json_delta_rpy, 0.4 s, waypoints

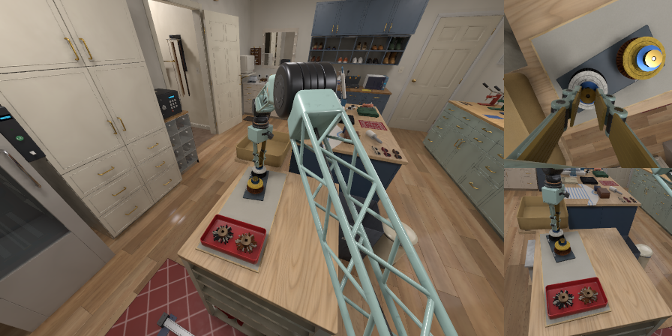R 888 525 128, 0 0 -100, -88 47 0, 29. Camera 61 243 719, 75 30 -59, 37 -93 0

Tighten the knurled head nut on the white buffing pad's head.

{"arm": {"position": {"x": 0.2, "y": -0.2, "z": 1.0}, "rotation": {"roll": 0.0, "pitch": 0.1, "yaw": -19.8}, "grip": 0.25}}
